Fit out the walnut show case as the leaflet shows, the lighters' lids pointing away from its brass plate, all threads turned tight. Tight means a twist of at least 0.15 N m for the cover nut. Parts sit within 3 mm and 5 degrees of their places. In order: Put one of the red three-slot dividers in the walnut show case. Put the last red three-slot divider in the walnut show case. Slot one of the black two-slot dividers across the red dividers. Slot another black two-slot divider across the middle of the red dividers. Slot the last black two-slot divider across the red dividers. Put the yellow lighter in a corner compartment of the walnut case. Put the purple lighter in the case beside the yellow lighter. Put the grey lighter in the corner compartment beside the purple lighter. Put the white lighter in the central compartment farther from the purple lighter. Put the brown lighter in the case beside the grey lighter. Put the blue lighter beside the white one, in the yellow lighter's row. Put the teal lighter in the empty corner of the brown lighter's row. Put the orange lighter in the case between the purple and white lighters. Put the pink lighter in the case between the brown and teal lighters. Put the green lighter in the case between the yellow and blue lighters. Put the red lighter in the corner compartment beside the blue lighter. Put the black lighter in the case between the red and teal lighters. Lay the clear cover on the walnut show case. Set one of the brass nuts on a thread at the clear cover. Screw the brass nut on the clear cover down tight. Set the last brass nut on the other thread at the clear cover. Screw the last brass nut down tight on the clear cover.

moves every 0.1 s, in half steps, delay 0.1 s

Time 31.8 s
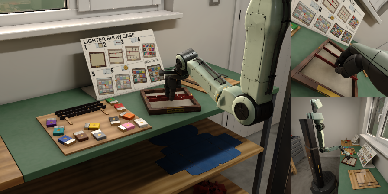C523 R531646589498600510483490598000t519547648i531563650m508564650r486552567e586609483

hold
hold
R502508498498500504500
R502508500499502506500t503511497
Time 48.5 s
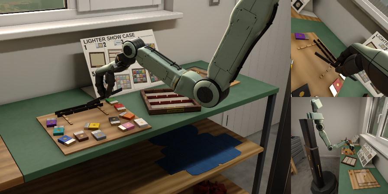C523 R465635573493600506416491554000t519548649i531565649m508565650r486550569e561605505

R608500544500456498500
R610502546500454498500r500501499
R612504547500454500500
R612506547500454500500
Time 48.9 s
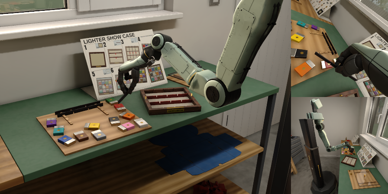C523 R492635584491599504402490519000t519548649i531565649m508565650r486551567e569605509

R614510547500452498500
R610514548500454498500
R595520541500460500500
R572526532500470498500
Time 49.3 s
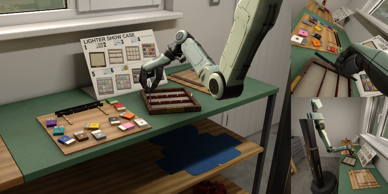C523 R512638593489599502401490489000t519548649i531565649m508565650r486551567e573603520

R538530516500484498500
R513528505
R502516500
R500504500500500498500
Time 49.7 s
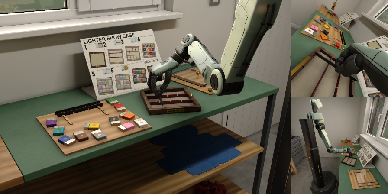C523 R517643595490599501402490483000t519548649i531565649m508565650r486551567e574602523

hold
hold
R500502502500498498500
R500504504500496498500
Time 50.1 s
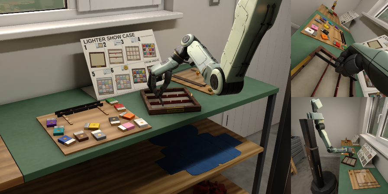C523 R517644595491600501402491481000t519548649i531565649m508565650r486551567e574602523

R500506502
R500506500502500500500
R500504500
R500502500
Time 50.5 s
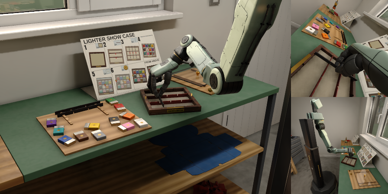C523 R517645595491600501402492481000t519548649i531565649m508565650r486551567e574602523

R498502500
hold
R500500500
R504500500
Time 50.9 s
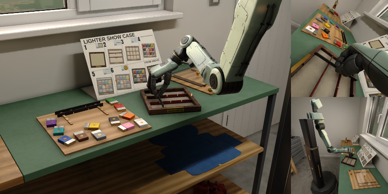C523 R517645595491600501402492481000t519548649i531565649m508565650r486551567e574601523

R502502500
R500504498
R498504498
R500504498498500500500
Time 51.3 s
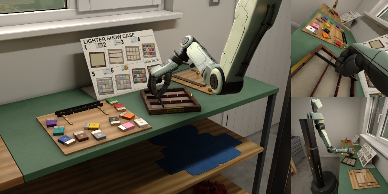C523 R517646595491600501402492481000t519548649i531565649m508565650r486551567e574602523

R500504498
hold
R500502498
hold
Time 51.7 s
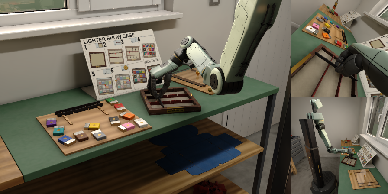C523 R517646595491600500402491481000t519548649i531565649m508565650r486551567e574602523

hold
R502502500
hold
R500504502498500498500
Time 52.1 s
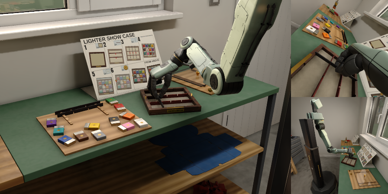C523 R517647595491600500402491481000t519548649i531565649m508565650r486551567e574602523

hold
hold
hold
R500504500
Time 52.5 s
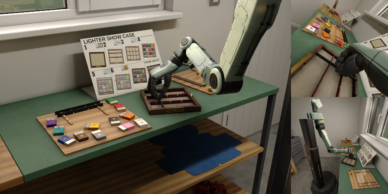C523 R517647595492600500402492481000t519548649i531565649m508565650r486551567e574601524

R500508500498500500500
R500510500
R500510500
R500510500
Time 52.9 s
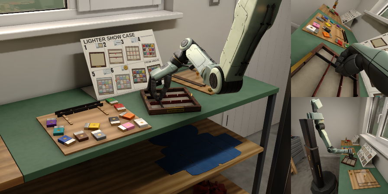C523 R517650595492600499402492481000t519548649i531565649m508565650r486551567e574601524

R500508498t501509497i499495498m500495497
Rt500503499i500498499m500498499
Rt500499500i500501500m500501500
hold
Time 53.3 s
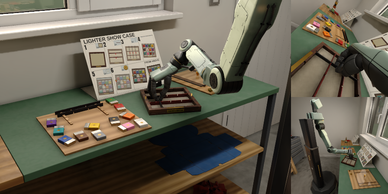C523 R517650595492600499402492481000t519547649i531566649m508566649r486551567e574601524

R500502500t500499500i500501500m500501500
Ri500501500m500501500
Rt500497500i500503500m500503500
Rt500495500i500504500m500504500
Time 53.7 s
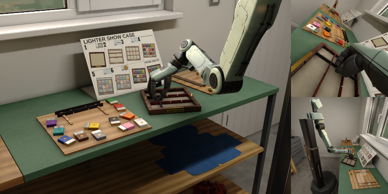C523 R517650595492600499402492481002t519547648i531568650m508568650r486551567e574601524

Ri500503500m500503500
Rt500494500i500501500m500501500
Rt500495501i500499500
hold
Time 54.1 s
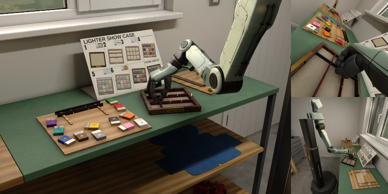C523 R517650595492600499402492481008t519543648i531570650m508570650r486551567e574601524

hold
R498474498i500499500
R490448497500504500500
R454440487500518500500r500498504
R418450471498532500500t500501500i500501500r500497507
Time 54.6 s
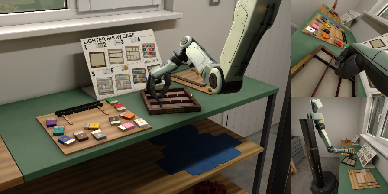C523 R515643595492600499402492484010t519541649i531569649m508570650r486551567e573602523

R393466462500542500500r500498509
R385482461500546500500r500499507
R383492461500546500500r500500505
R383496461502546502500
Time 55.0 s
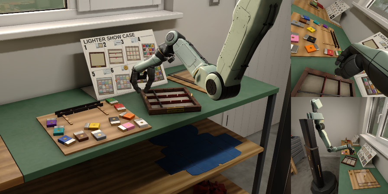C523 R492637587493600500402493516010t519542649i531570650m508570650r486548577e567604514

R385498463502546502500r500500502
R387500463502546502500
R387500463502544502500
R389504462502544502500
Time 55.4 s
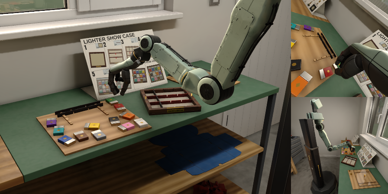C523 R464636578494600503415493552010t519542649i531570650m508570650r486548580e558603509

R389508464502544502500
R389508464502544502500
R397510466502540502500
R412516470502534500500
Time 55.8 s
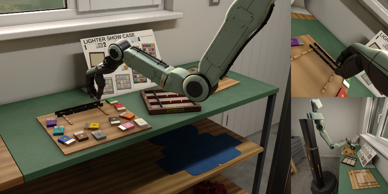C523 R440638570495600505436493577010t519542649i531570650m508570650r486548580e541597508

R441522481502522500500
R473528491502510502500
R494522499
hold
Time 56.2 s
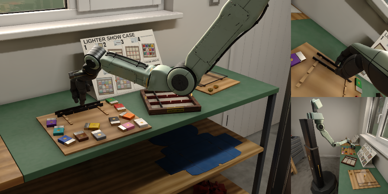C523 R432643567496600506445492583010t519542649i531570650m508570650r486548580e534594507

R502502500500500500500
hold
hold
hold
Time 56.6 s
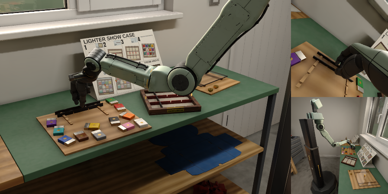C523 R432644567496600507445492583010t519542649i531570650m508570650r486548580e534594507

R500512500
R500524500
R500526500
R500520500
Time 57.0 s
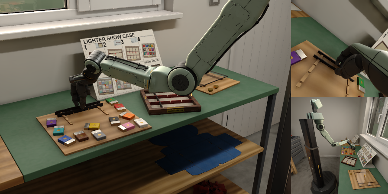C523 R432648567496600506445492583010t519542649i531570650m508570650r486548580e534594507

R500512500
R502508500
hold
Rm501501501
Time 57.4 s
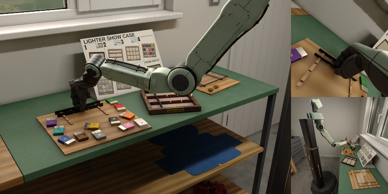C523 R433649567496600507445492583009t519542649i531570650m508570649r486548580e535594507

Rt500502500m501500501
Rt500505500i500496501m500496501
Rt500505500m500495500
R498502500t500505500i500495500m500494500
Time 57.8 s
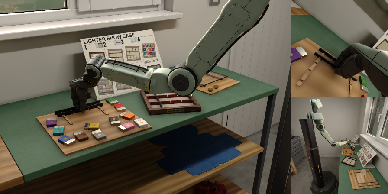C523 R433650567496600507445492583005t519544649i531569650m508568650r486548580e535594507

Rt500505500i499494500m500495500
Rt501504499i499497499m500498499
Rt501508497i499496498m499497497r500500497
Rt502513495i499495497m499495496
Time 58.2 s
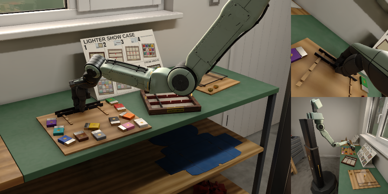C523 R432650567496600507445492583000t519546649i531565651m508565651r486548580e534594507

Rr500500496
Rt501513496i499493498m500494498r500500497
R502488502t501512496r500500497
R502462502m500493497r500500497
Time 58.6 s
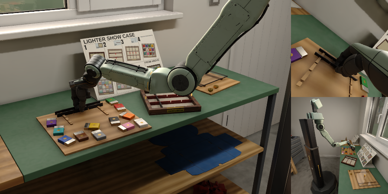C523 R432650567496600507445492583000t519548649i531565650m508565650r486548575e535594507

R517444506500494500500r500501497
R548444515500482500500r500501497
R577454523500474500500r500501497
R598470531500468500500
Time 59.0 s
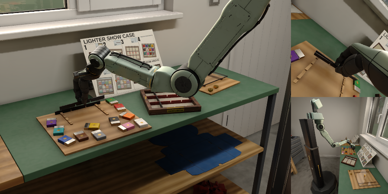C523 R439639569495600507438492578000t519547649i532564650m509565650r486549571e543598507

R613484535500462498500r500501497
R619492537500460498500
R619494537500458500500
R617496537500458500500r500501499
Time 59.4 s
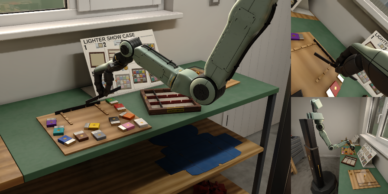C523 R467635578493600506416491554000t519547649i532564650m509565650r486550568e560604507

R619498537500460498500
R619502537500460498500
R619504539500458500500
R619506539500458500500
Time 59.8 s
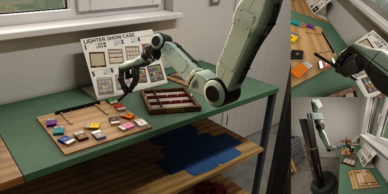C523 R489634585491600505405490529000t519547649i532564650m509565650r486551567e570606510

R619506537500460498500
R617508537498460498500
R615512537498460498500
R603520534500464498500
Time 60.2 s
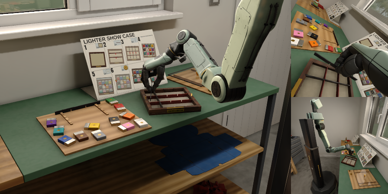C523 R515636592490599502401490499000t519547649i532564650m509565650r486551567e576604518

R584524527500472498500
R548530515500484498500
R517530506
R502520502
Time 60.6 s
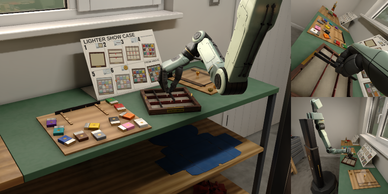C523 R529642597489599501402489482000t519547649i532564650m509565650r486551567e578602523

R500506500500500498500
R500500500
hold
hold
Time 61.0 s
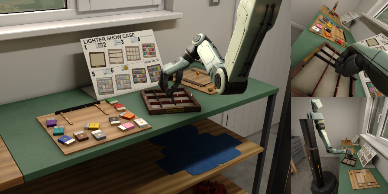C523 R530643597490600501402490482000t519547649i532564650m509565650r486551567e578602524

R498502500500502498500
R498504502498504498500
R498504502500502500500
R500504500
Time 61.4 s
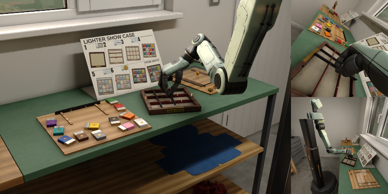C523 R529644598491600501402491484000t519547649i532564650m509565650r486551567e578602524

R500506498t502513496
hold
hold
R500502500
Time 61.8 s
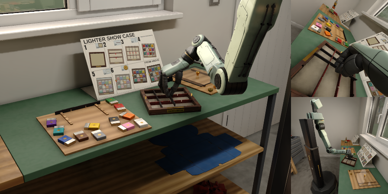C523 R529645597491600501402491483000t520547649i532564650m509565650r486551567e578602523

hold
R502502500
R502502500
R500502498
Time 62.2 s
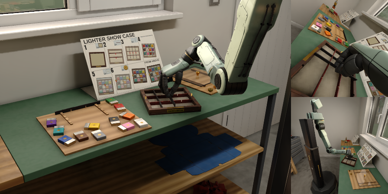C523 R530645597491600501402491483000t520547649i532564650m509565650r486551567e578602523

R500504498
R500504498
R500504498
hold
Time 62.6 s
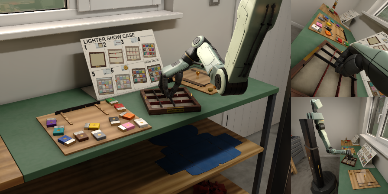C523 R529646597491600501402491483000t520547649i532564650m509565650r486551567e578602523

R500502498498500500500
hold
hold
R502500500500502500500
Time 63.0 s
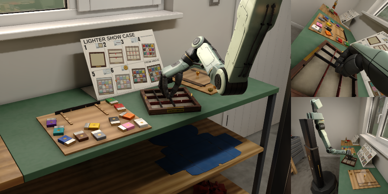C523 R529646597491600500402491484000t520547649i532564650m509565650r486551567e578602523

R500502500
R500504500498500498500
hold
hold
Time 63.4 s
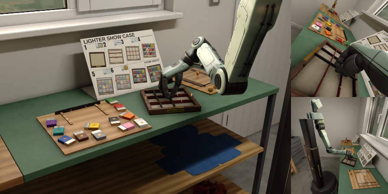C523 R529647597491600499402491484000t520547649i532564650m509565650r486551567e578602523

R500500500
hold
hold
R498504502
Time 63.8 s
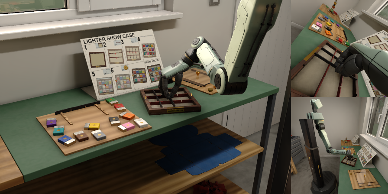C523 R529647597491600499402491484000t520547649i532564650m509565650r486551567e578602523

R498508502498500498500
R500508502
R500508500
R500510500
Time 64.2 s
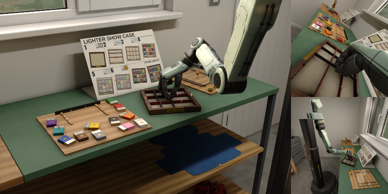C523 R529649597492600498402492484000t520547649i532564650m509565650r486551567e578602524

R500508500t502510497i498496498m499495498
R500504500t501503499i499499499m500498499
Rt500499500i500501500m500501500
hold
Rt500499500i501501500m500501500
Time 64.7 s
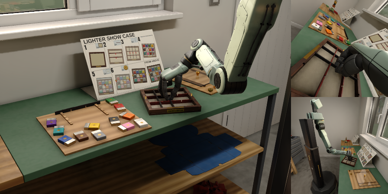C523 R529650597492600498402492484001t520546649i531565650m509566650r486551567e578602524

Rt500499500i500501500m500501500
Rt500497500i500503500m500503500
Rt500495500i500505500m500505500r500499503
Rt500494500i500504500r500497507
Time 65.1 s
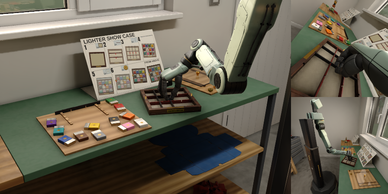C523 R529650597492600498402492484004t520544649i531567650m509568650r486551567e578602524

Rm499502500r500498509
Rt500496500i499501500r500498508
Ri499500500r500500505
Rr500500503
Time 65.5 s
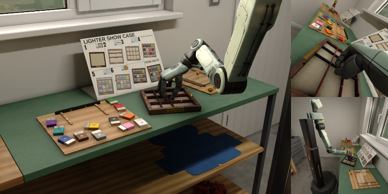C523 R529650597492600498402492484012t520540649i531571650m508571650r486548577e578602524

hold
Rt500499500
R500496500
R498474500t499500500
R490450497498504500500t500502500
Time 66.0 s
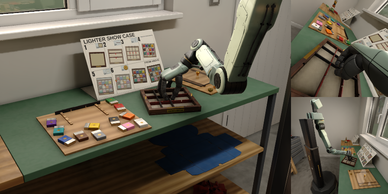C523 R529648597492600498402492484013t519539648i531571650m508571650r486549579e578602524

R452442487500516500500t500503500
R413450478500528500500
R390468472500534500500
R382484469500538500500
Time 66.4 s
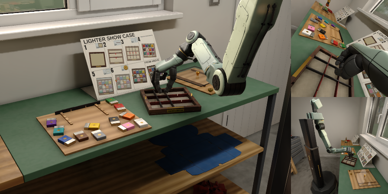C523 R516638594492600499400492499011t519541648i531571650m508571650r486549579e573603519

R380492470500538502500
R382496469502538502500
R382498471502540502500
R380498470502540502500
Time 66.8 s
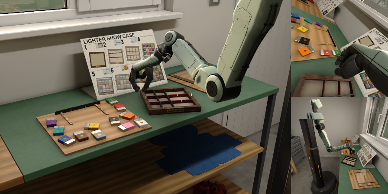C523 R490636588493600501404493528010t519542648i531571650m508571650r486549579e567604512

R378500470502540502500
R378502470502540502500
R380506470502540502500
R380506472502538502500
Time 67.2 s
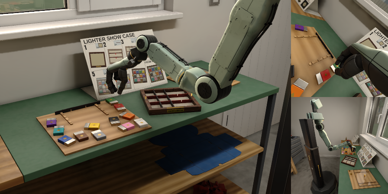C523 R460636581494600504419493559010t519542648i531571650m508571650r486549579e555602511

R378508470502538500500
R380512470502538500500
R394516474502534502500
R415518480502528502500
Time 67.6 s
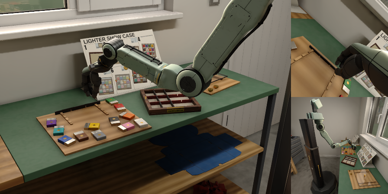C523 R438638575496600505436493577010t519542648i531571650m508571650r486549579e536593511

R450524488502518500500
R481528494
R498520498
R500506500
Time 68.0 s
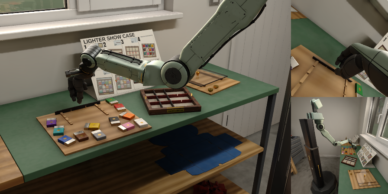C523 R429644573497600506445493583010t519542648i531571650m508571650r486549579e529589511

hold
hold
R502514500500500502500
R502526500
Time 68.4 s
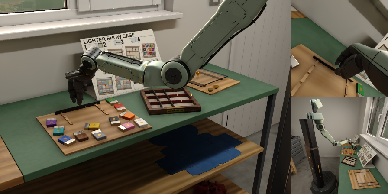C523 R429645573496600507445492583010t519542648i531571650m508571650r486549579e530590511

R502526500
R500518500
R500514500
R500508500
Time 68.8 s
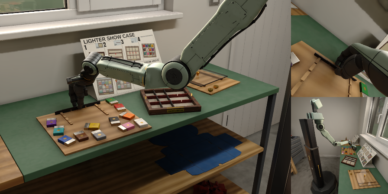C523 R429650573496600506445492583010t519542648i531571650m508571650r486549579e530590511

hold
hold
R500500500t500501500i500498500m500498500
Rt500504500i500494500m500494500
hold
